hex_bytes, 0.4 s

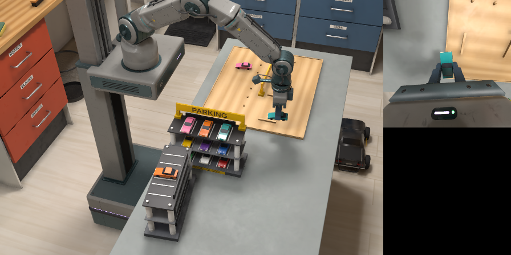R 273 1121 1288, 1 100 0, 17 0 99, 28. Base. Camera 2041, -3 67 74, 100 4 0

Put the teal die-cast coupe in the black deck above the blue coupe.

9F555537E8087F481AD59800800800
